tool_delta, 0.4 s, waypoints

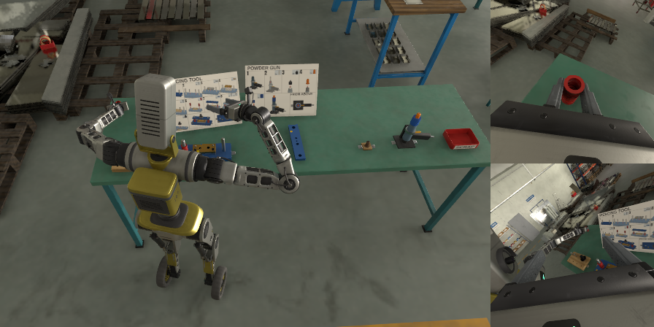R -116 1018 1103, -81 20 56, 59 36 72, 110. L -769 1464 1586, -27 52 81, 95 0 32, 31. Base. Camera 1518, -1 79 61, 100 1 0

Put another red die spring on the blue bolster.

R500500499 L510539448492500505490
